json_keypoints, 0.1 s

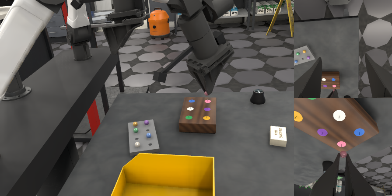R 504 -30 60, 38 24 -90, -52 86 1, 11. L 269 44 167, 6 -4 -100, 5 100 -3, 75. Camera 453 -651 363, -15 88 -45, 99 11 -10
{"right": {"points": [458.5, -58.7, 167.7, 512.0, -43.8, 60.2, 496.0, -17.2, 60.4]}, "left": {"points": [261.6, 48.2, 286.7, 271.7, 91.1, 165.4, 267.1, -3.7, 168.6]}}

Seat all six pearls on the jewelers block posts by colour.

{"right": {"points": [459.6, -58.3, 167.9, 512.8, -42.0, 60.6, 498.2, -17.7, 60.8]}}
